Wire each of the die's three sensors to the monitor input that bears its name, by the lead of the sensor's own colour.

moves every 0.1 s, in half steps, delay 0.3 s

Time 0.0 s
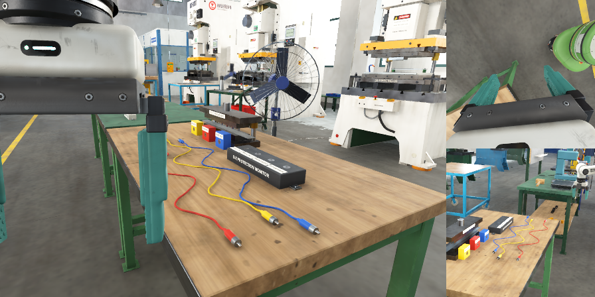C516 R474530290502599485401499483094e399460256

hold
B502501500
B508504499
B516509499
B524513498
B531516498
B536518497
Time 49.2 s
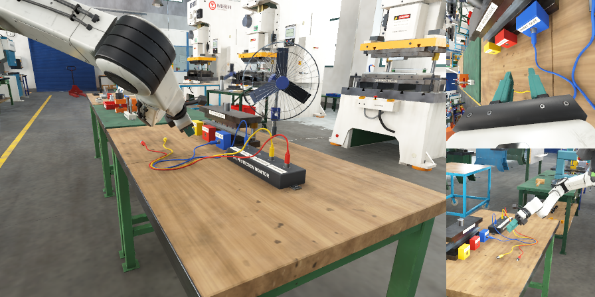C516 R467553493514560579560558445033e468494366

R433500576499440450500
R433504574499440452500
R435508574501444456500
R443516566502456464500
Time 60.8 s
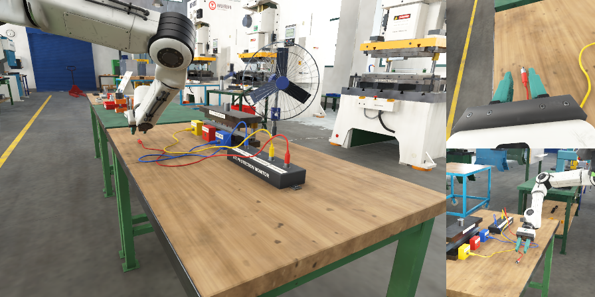C516 R416563518464561571589500545034e471490411

R498522506
R498510502
R500504500
hold
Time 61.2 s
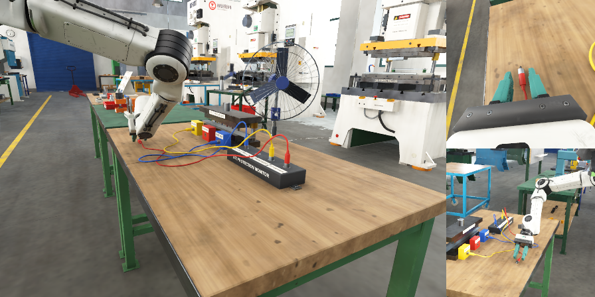C516 R415571522465561571590500544031e468497413

R500500500500500500473
hold
hold
hold
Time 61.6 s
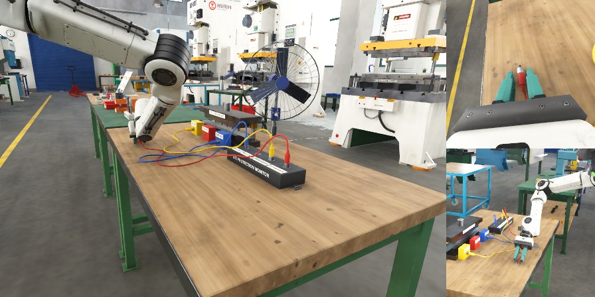C516 R415572522465561571590500544023e468498413

hold
hold
R500484500
R502468500500504500500
R512454503500520500500
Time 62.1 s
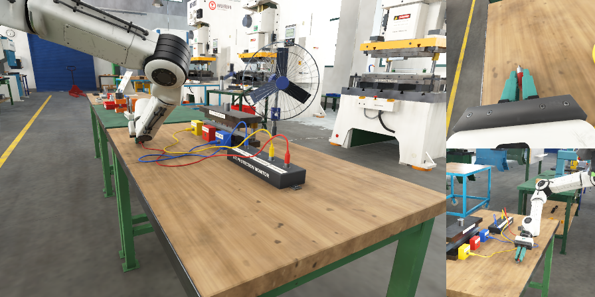C516 R415572522465561571590500544013e468498413

R526446504500536500500e511472491
R548456507500550500500e505492488
R567472511500558500500e499512486
R575490511500562500500e493530491
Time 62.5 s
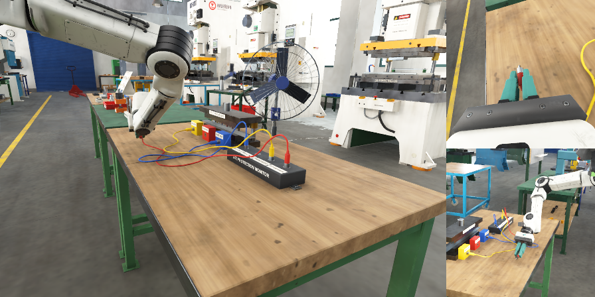C516 R418564522475561575595500532013e470492412

R576502507500562498500
R576508507500562498500
R574508507500562500500
R574506505500562500500
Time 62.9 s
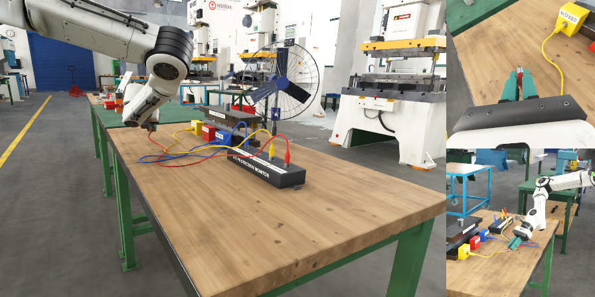C516 R433561524508561579599500489013e469496411

R572508503500562498500
R574508503500562498500
R576508503500562500500
R574510507500558500500
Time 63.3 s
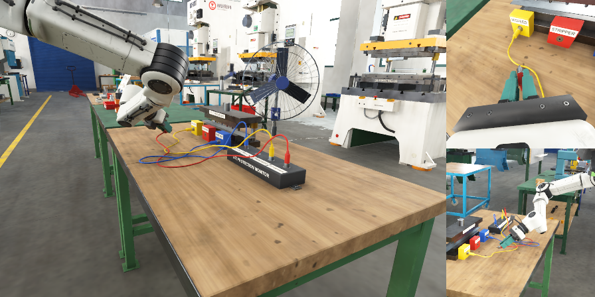C516 R448562525542561567585500447013e465504415

R565514510500550498500
R555516514500536498500
R547516515500522500500
R533514514
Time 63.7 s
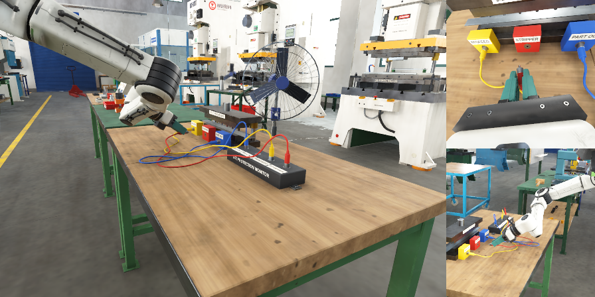C516 R464564527565561545557500418013e459510425

R521508511
R512504507500500500500
hold
R502500500
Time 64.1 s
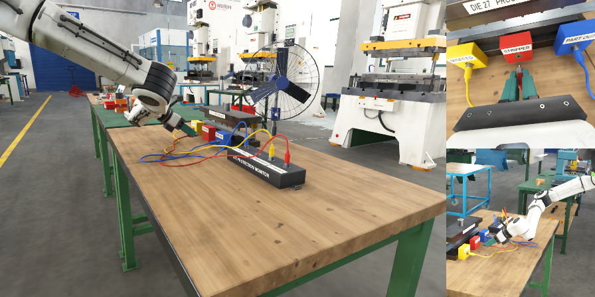C516 R471567529569561538548500412013e456511429

hold
hold
R508500505
R516500507500502500500
R519498509
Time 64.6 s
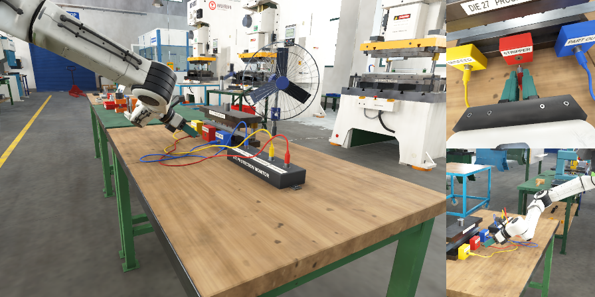C516 R472568530569561538548500412013e456511429

R517498509
R517498509
R515500509
R517498509
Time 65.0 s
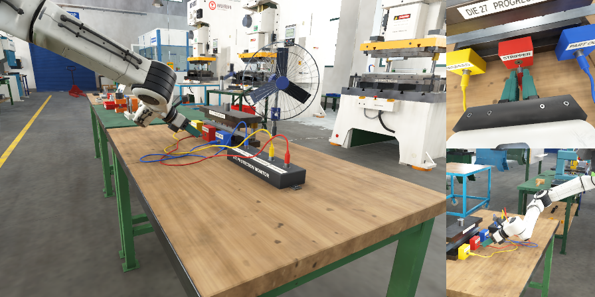C516 R476568532570561537547500412013e456510430

R517498509
R519498509
R517498509
R516498507
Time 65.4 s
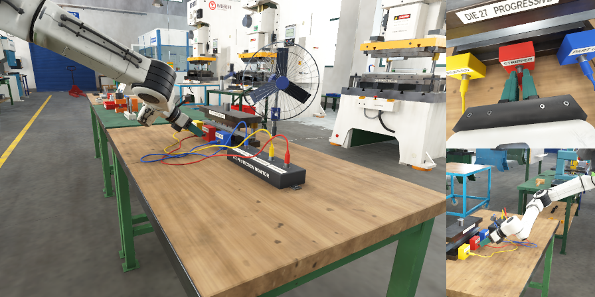C516 R478568533569562537547500412013e455510431

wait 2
R512498505
R508498503
R504498500
R500498498
R500498498
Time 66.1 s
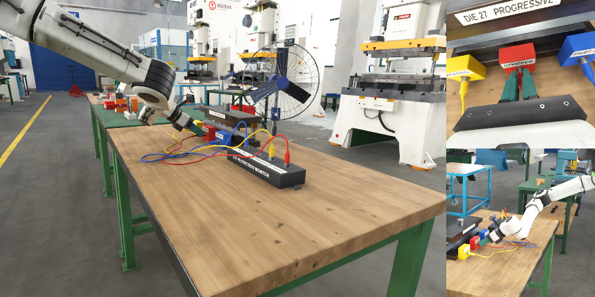C516 R479568533569562537547499412013e455509432

hold
R500498498
hold
R500498498500500498513
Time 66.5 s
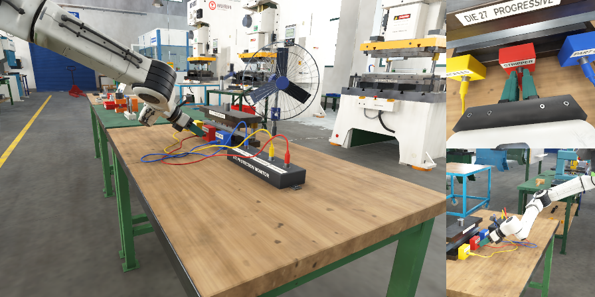C516 R479568533569562538548500412013e456510431

hold
hold
R498498498500502500500
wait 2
R498498500
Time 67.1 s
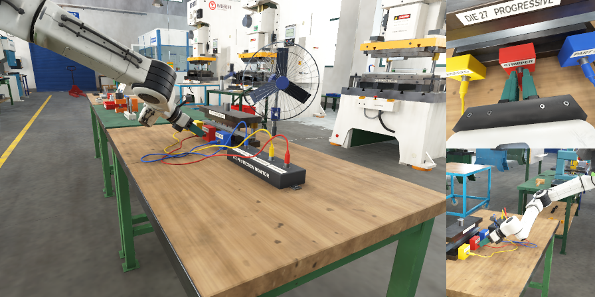C516 R479568533570561537548500412018e455510431

R494488496
R489474485
R482454463
R478440440500500500522e536478448
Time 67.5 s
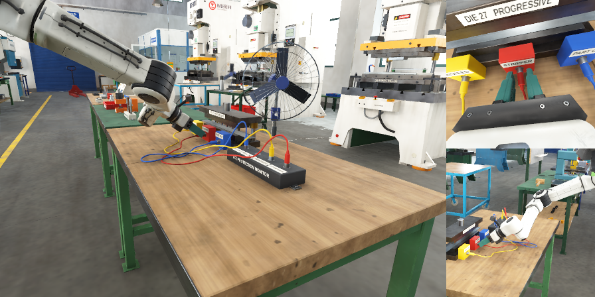C516 R478567533570561537547500412026e456510431

R482436413
R487440391500500500537
R494450381
R499460388500500500530
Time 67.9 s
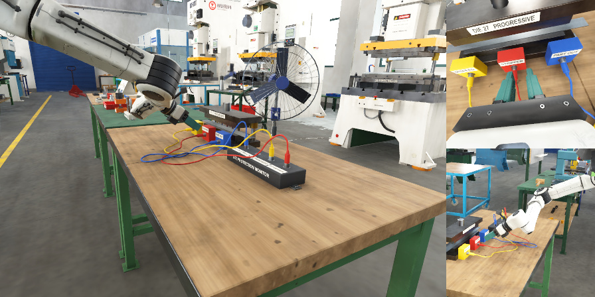C516 R474556521570561538548500412030e462506420

R502474410
R502484436498502500513
R501492462
R501496482
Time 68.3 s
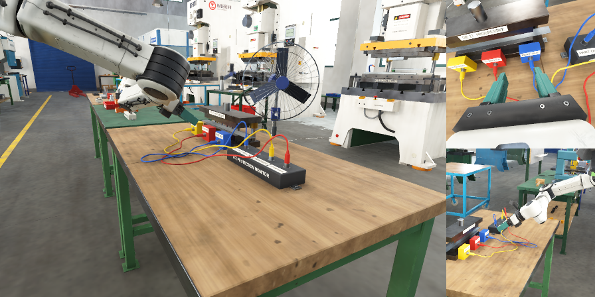C516 R473547499569561538548501412066e468504400

R502498494500500500500
R500500498
hold
hold
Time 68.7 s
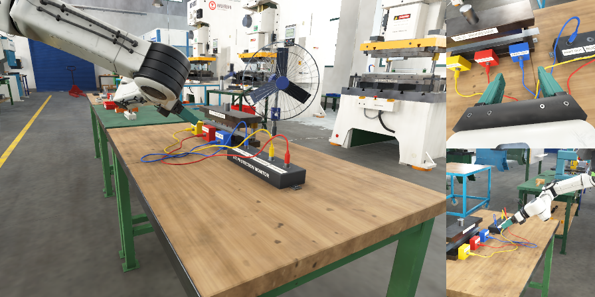C516 R473546493570561537547500412070e468503395

hold
hold
hold
R500500502
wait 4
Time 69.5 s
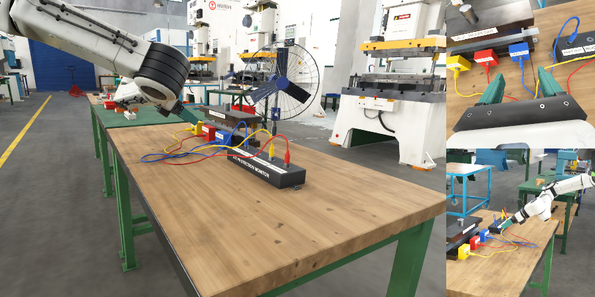C516 R473546493570561537547500412070e468503395

hold
hold
hold
hold
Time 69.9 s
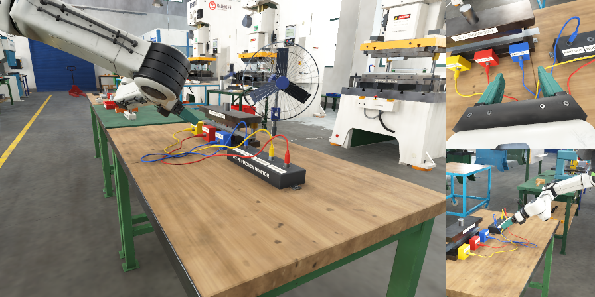C516 R473546494569561537547500412070e468503395

hold
hold
hold
hold
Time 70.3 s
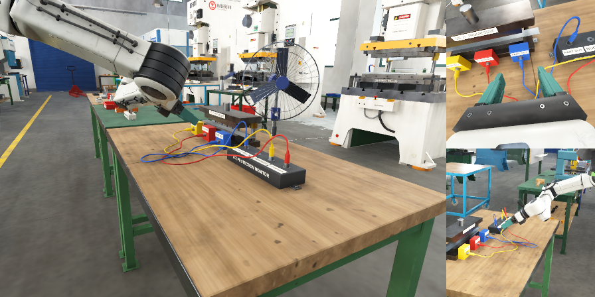C516 R473546494569561537547500412070e468503395

done
